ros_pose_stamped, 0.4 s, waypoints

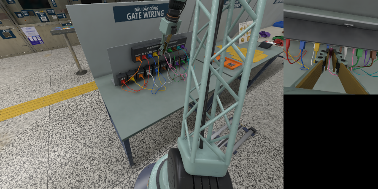R 750 -415 255, 20 1 -98, 3 -100 0, 10. Base. Head -29 44. Camera 51 170 630, 62 -35 -70, -48 -88 0
pose: {position: {x: 0.7495, y: -0.4150, z: 0.2545}, orientation: {x: -0.995, y: -0.013, z: -0.100, w: 0.001}}
gripper: {position: 0.0103}
base: {forward: 0.0000, left: 0.0000, turn_left: 0.000}
head: {pan: -0.505, tilt: 0.776}

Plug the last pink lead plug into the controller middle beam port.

pose: {position: {x: 0.7647, y: -0.4137, z: 0.2544}, orientation: {x: -0.994, y: -0.013, z: -0.110, w: 0.001}}
gripper: {position: 0.0000}
base: {forward: 0.0000, left: 0.0000, turn_left: -0.001}
